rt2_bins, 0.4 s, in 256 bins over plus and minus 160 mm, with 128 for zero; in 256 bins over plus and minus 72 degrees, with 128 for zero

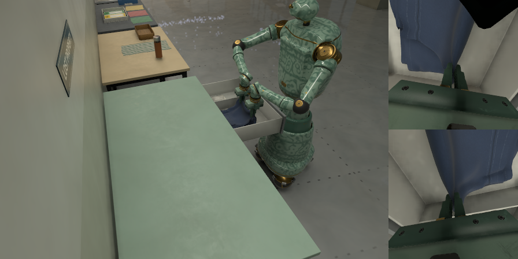R 412 -94 754, -1 -17 -99, 100 2 -1, 7. L 413 88 754, -1 -5 -100, -100 -2 1, 7. Base. Camera 1152 1365 1791, -20 -76 -63, -96 28 -3

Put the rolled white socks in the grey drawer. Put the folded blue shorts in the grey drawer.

0 115 128 115 128 131 128 240 114 128 115 128 130 128 239 128 128 128
